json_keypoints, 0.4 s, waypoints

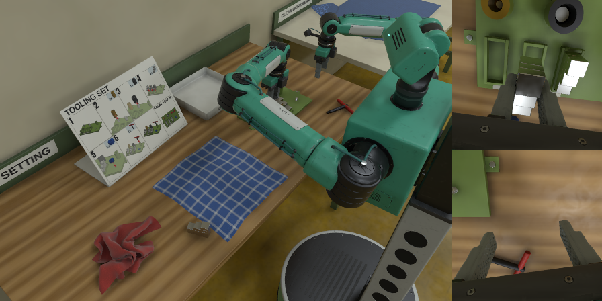R 473 -446 119, 0 0 -100, 11 -99 1, 77. L 541 -168 103, 0 0 -100, -11 -99 0, 25. Base. Camera -61 946 1023, 43 -58 -69, -80 -60 -1
{"right": {"points": [472.7, -445.2, 238.8, 467.6, -397.8, 118.5, 478.6, -493.7, 119.0]}, "left": {"points": [540.6, -168.0, 222.5, 538.1, -190.0, 102.4, 543.0, -145.4, 102.6]}, "base": [0.0, 0.0, 0.000]}

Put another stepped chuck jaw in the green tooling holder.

{"right": {"points": [472.7, -444.8, 238.9, 467.6, -397.4, 118.6, 478.6, -493.3, 119.1]}, "left": {"points": [537.8, -176.7, 183.0, 537.3, -186.8, 63.0, 538.8, -166.8, 63.0]}}
